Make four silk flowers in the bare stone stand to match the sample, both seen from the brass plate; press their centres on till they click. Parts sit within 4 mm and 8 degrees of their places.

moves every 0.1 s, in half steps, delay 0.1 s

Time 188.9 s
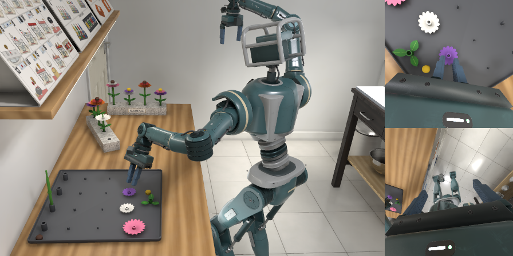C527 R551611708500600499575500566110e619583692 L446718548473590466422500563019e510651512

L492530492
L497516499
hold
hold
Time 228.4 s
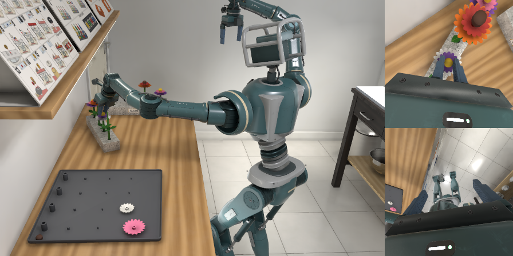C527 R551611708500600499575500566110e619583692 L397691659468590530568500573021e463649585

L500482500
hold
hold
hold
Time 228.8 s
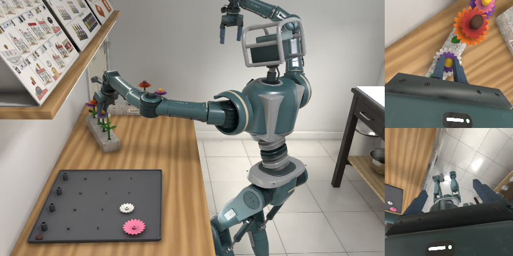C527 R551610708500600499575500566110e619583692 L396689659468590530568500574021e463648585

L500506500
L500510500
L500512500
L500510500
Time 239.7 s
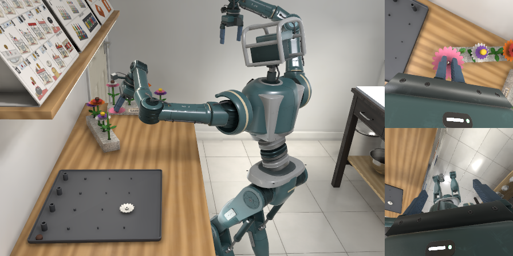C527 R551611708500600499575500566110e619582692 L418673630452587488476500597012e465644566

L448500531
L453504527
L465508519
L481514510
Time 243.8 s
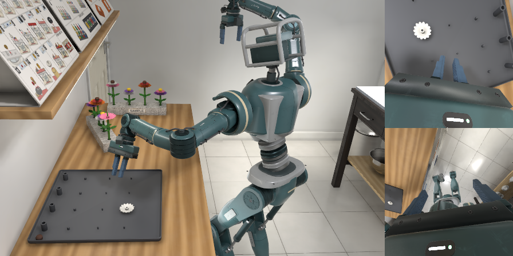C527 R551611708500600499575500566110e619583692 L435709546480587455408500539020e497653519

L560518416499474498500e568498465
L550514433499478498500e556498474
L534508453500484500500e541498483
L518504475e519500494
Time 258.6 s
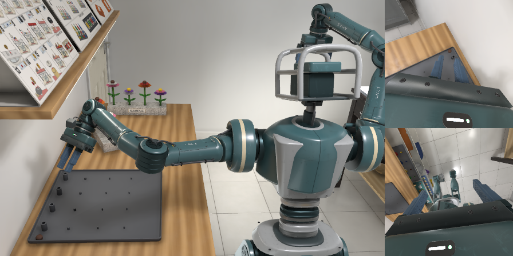C527 R625611611500600499600500507110e669583557 L401671501462575445418500557026e475642478

hold
hold
hold
hold
R500510500e500510500 L500510500e500510500
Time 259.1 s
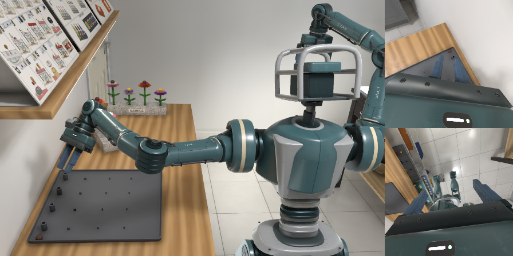C527 R625611611500600499600500507110e669583557 L401671501462575445418500557026e475642478

R500524500e500524500 L500524500e500524500
R500538500e502538499 L500540500e500538500
R500550500e504542500 L500550500e500544500
R500552500e504544500 L500552500e500544500
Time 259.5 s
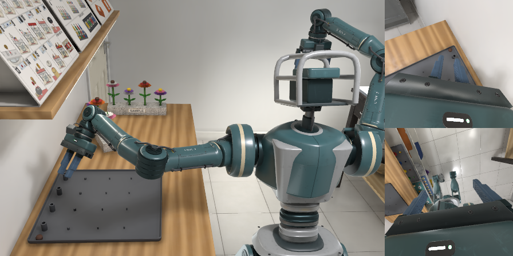C527 R625617611500600499600500507110e669587557 L401678501462575445418500557026e475646478

R500546500e502542499 L500546500e500542500
R500542500e500542500 L500540500e500540500
R500540500e500542500 L500540500e500542500
R500540500e498542501 L500540500e500542500
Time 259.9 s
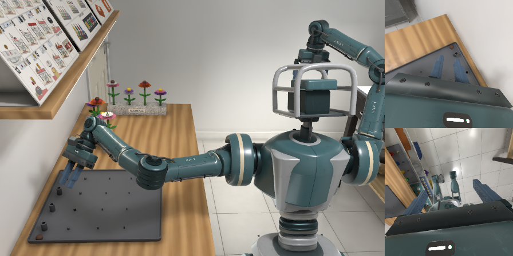C527 R625627611500600499600500507110e670596556 L401688501462575445418500558026e475656478

R500532500e494540500 L500532500e499540503
R500516500e494528500 L500516500e499528503
R500504500
hold
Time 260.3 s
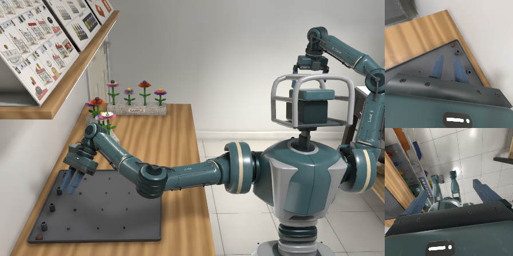C527 R625632611500600499600500507110e669605557 L401693501462575445418500557026e475664478

hold
hold
L490516491498494501500e500492504
L477534481498488501500e492488516
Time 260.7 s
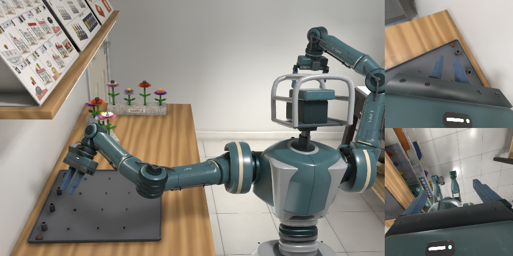C527 R625632611500600499600500507110e669605557 L401693501462575445418500557026e475664478

L462554471496480502500e486498528
L451566462495474504500e473514544
L445566458494472502500
R500500500 L445560456494472502500
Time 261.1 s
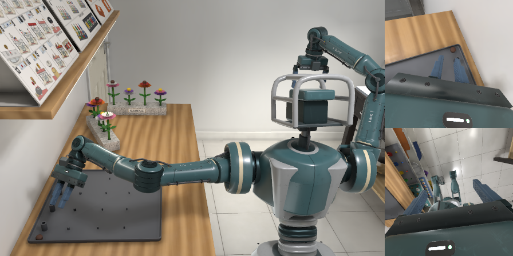C527 R625632611500600499600500507110e669605557 L392705494471572437410501543026e471664484

L453542461494478502500
L464524472497486503500
L480510484499494503500
hold
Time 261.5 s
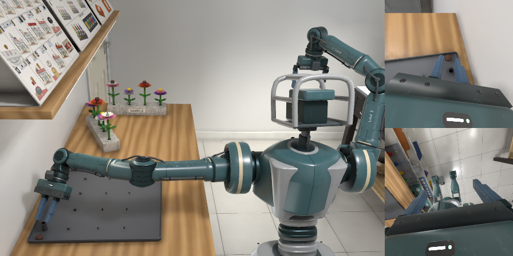C527 R625632611500600499600500507110e669605557 L383713486480570432404500529026e465669499

L500500500500500500500
hold
hold
L495510489
L493520477
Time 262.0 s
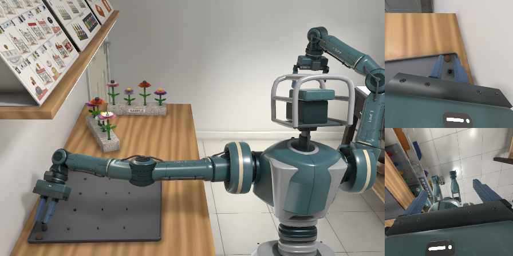C527 R625632611500600499600500507110e669605557 L383713486480570432404500529026e465669500

L491526473
L493530477
L496528484
L498526494
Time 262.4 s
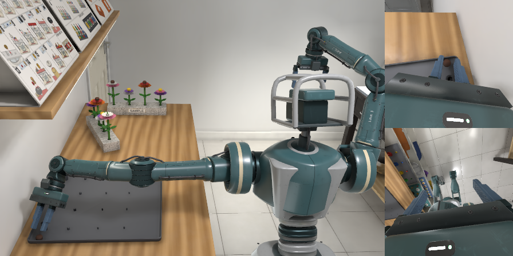C527 R625632611500600499600500507110e669605557 L381719481480570432404500529026e465671501

L497524499
L500522500
L500512500
hold
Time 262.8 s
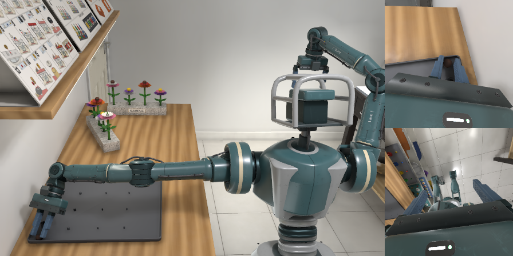C527 R625632611500600499600500507110e669605557 L380724480480570432404500529026e464673503

hold
L500500500498500501474
hold
hold
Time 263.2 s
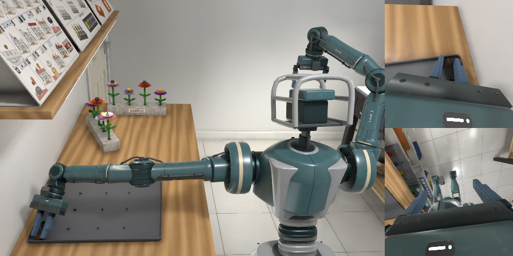C527 R625632611500600499600500507110e669605557 L380724480479570431404500529021e464673503

hold
L500498500
L500482500
L503464501
L510458513502506499500
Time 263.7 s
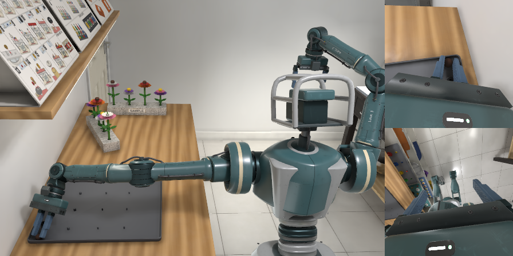C527 R625632611500600499600500507110e669605557 L380723480479569431404500529020e464672502

L518458532499516498500e515476448
L524462553500524500500e522478439
L529466568500528500500
L530468581500532500500
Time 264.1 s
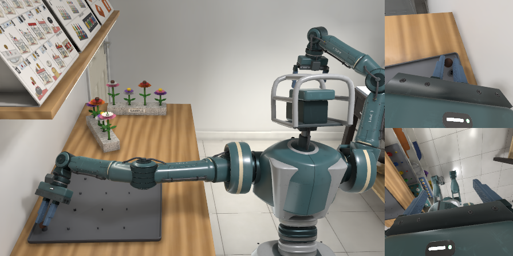C527 R625632611500600499600500507110e669605557 L384714487472570434408500539020e468667492

L525470589500534500500
L522474593500536500500
L521474595499536498500e503496497
L519474596499536498500e498502505
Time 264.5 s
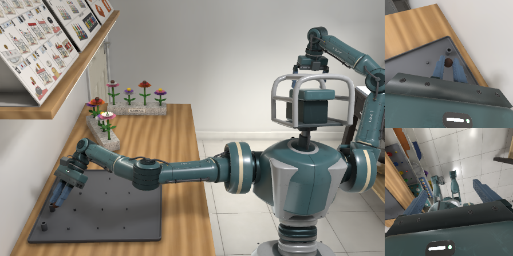C527 R625632611500600499600500507110e669605557 L390707505456569443421500561020e470663487

L518474599502536499500e494504511
L518474599500536500500e495500513
L517474597500536500500e494502516
L517476597500538500500e490506522
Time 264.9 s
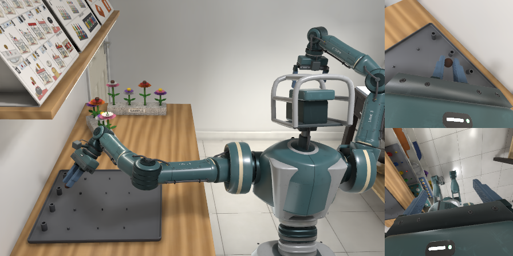C527 R625632611500600499600500507110e669605557 L394701526443570456440500580020e470664489

L518476599500538500500e489512524
L516474600500536500500e488510529
L516474600500536500500
L515474598500536500500
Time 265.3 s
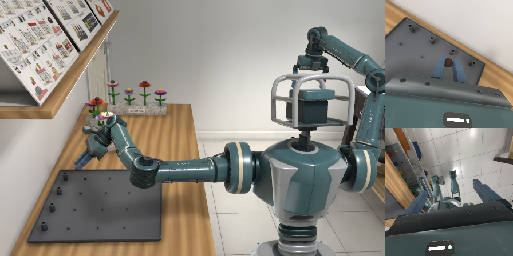C527 R625632611500600499600500507110e669605557 L398695547433570474464501593020e467666494

L517474597500536500500
L517474597502536499500
L516474600502538499500
L516474600500538500500
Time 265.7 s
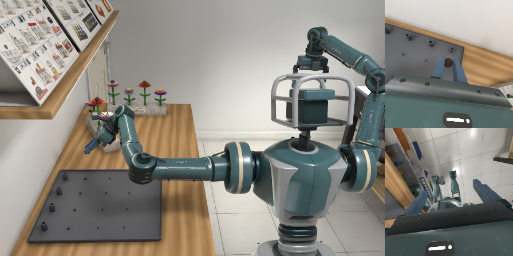C527 R625632611500600499600500507110e669604557 L402690568429570492490501599020e465668503

L518474599501536502500
L517474597501536502500
L517474597500536500500
L518476599500536500500
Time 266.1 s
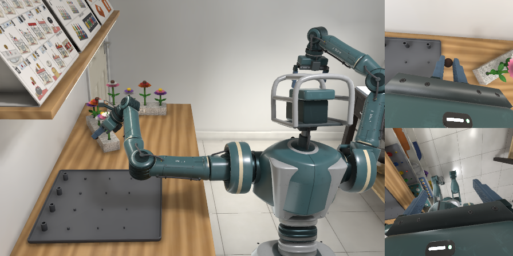C527 R625632611500600499600500507110e669604557 L406684589429570512517500598020e463671514

L516476600501538502500
L518476599501538502500
L518476599502536499500
L517478597502536499500
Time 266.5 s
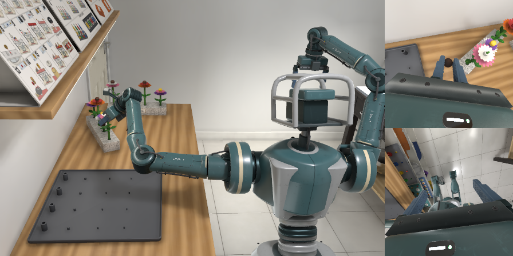C527 R625632611500600499600500507110e669604557 L410679611436570531544501590020e463675529

Re500502500 L517480593501534502500e516492565
L515486572501526502500
L511492552501518502500
L505498528500510500500
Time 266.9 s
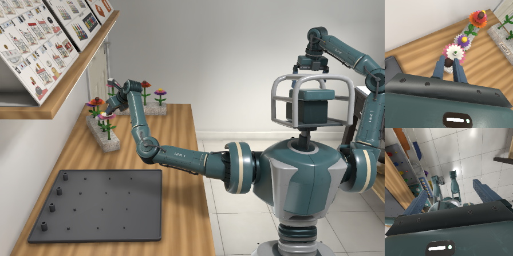C527 R625632611500600499600500507110e669605557 L413674630445570546564500577020e467674544

L501500508500504500500
hold
hold
hold
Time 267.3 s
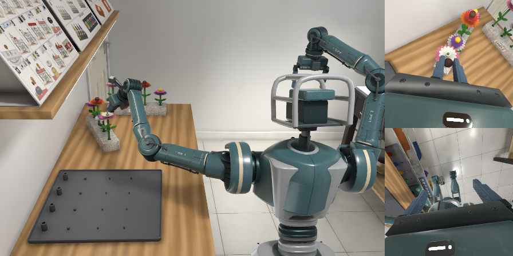C527 R625632611500600499600500507110e669605557 L414674633447570548568500574020e468674546

hold
L485500511
L473500522
L470504528
L474508522
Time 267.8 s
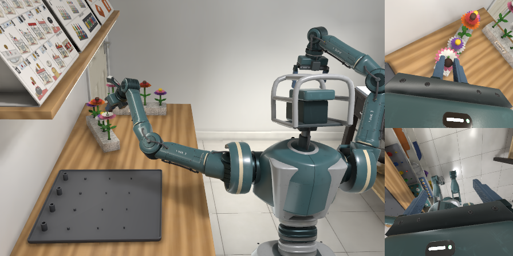C527 R625632611500600499600500507110e669605557 L411674635447570548568500574020e469673550

L483512511
L495514504502500499500
L500518500
L500518500
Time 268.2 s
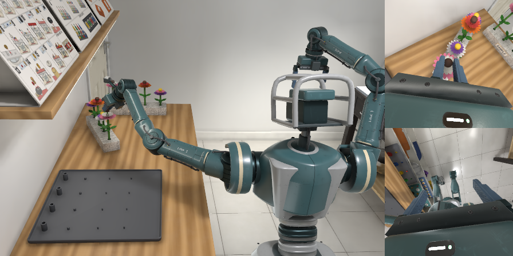C527 R625632611500600499600500507110e669605557 L408677639447570549567500574020e471672554

L500518500
L500518500
L499524498
L497530499
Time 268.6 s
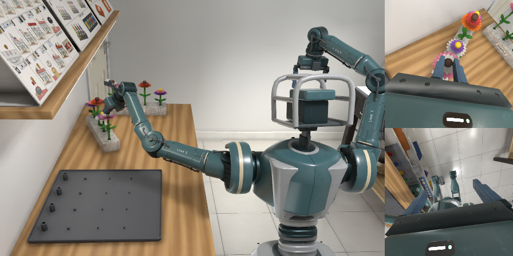C527 R625632611500600499600501507110e669605557 L408679639447569550568499574020e470674552

hold
L494526502
L494518502
L496506502
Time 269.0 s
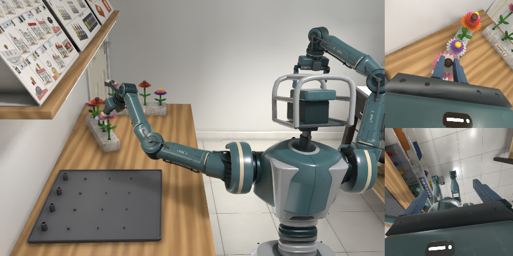C527 R625632610499600499600501507110e669605557 L408679638446568551568499574020e470674551

L496496500
L498486501
hold
L502492499
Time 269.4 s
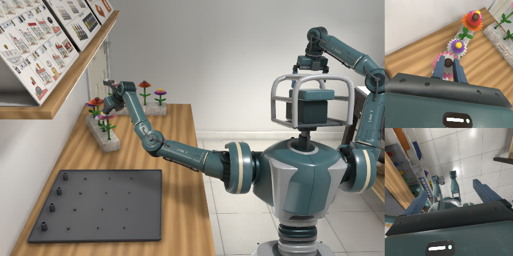C527 R625632611500600499600500507110e669605557 L407678639448570549568499574020e471672553

hold
hold
hold
L500504500
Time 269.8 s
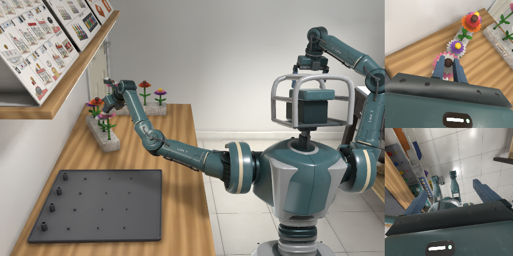C527 R625632611500600499600500507110e669605557 L408677638447570549568499574020e471672553

L500508500
L500510500
L500510500
hold
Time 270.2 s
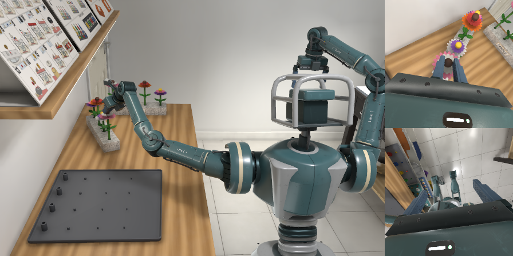C527 R625632611500600499600500507110e669605557 L408679638447570549567499574020e471673553

L500502500500500500511
hold
hold
hold
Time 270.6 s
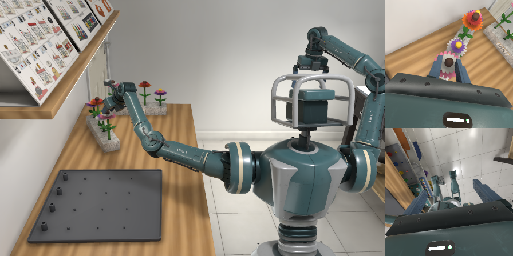C527 R625632611500600499600500507110e669605557 L408679639447570549568499574031e471673552

L500498500
L503486497
L511472491500500500504
L527464476
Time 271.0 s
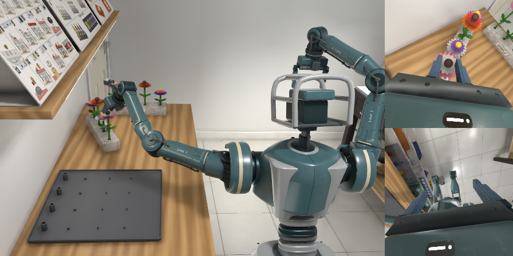C527 R625632611500600499600500507110e669605557 L408677638447570549568499574032e471673553

L544464460500500500510
L554460449
L564454445500500500505
L564448445
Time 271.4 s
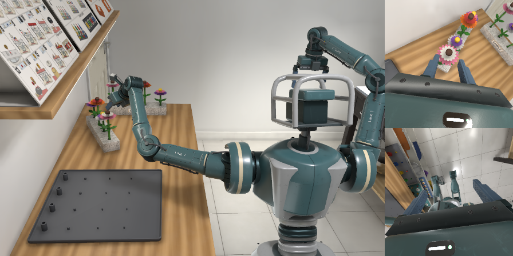C527 R625632611500600499600500507110e669605557 L418669629447569549568499574049e467673544

L557444450
L542454461
L530466472
L516482487
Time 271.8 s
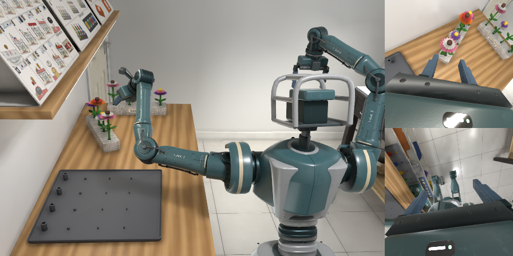C527 R625632611500600499600500507110e669605557 L429658619447569549567500574049e465672537

hold
hold
hold
hold
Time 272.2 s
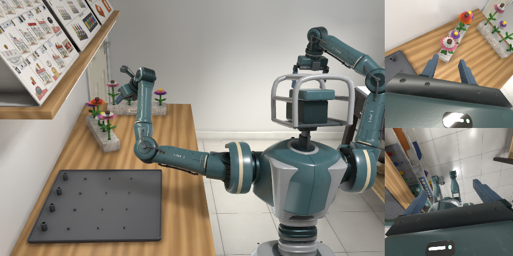C527 R625632611500600499600500507110e669605557 L430657618447569549568500574049e465671537

hold
hold
hold
hold
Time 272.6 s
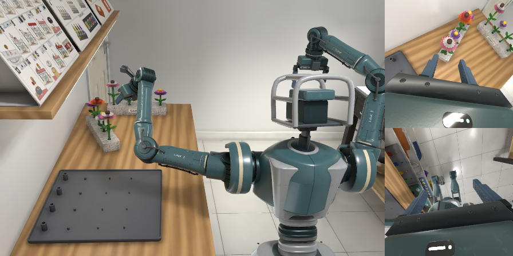C527 R625632611500600499600500507110e669605557 L430657618447569549568500574049e465671537

hold
hold
hold
hold
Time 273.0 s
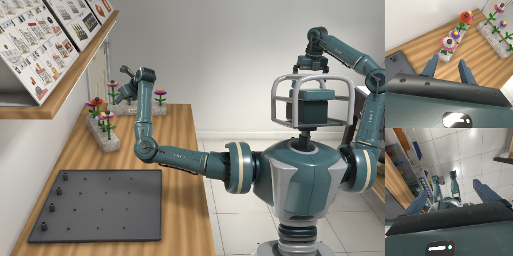C527 R625632611500600499600500507110e669605557 L430657618447569549568500574049e465671537

done
